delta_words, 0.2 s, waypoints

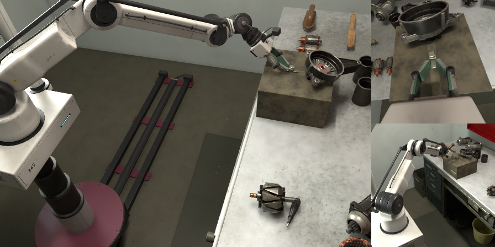R 293 935 1080, 69 69 -24, -32 0 -95, 15. Camera 1107, -7 75 66, 100 10 0

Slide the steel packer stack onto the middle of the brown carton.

R right 18 down 2 near 5 tipaway 0 close 15
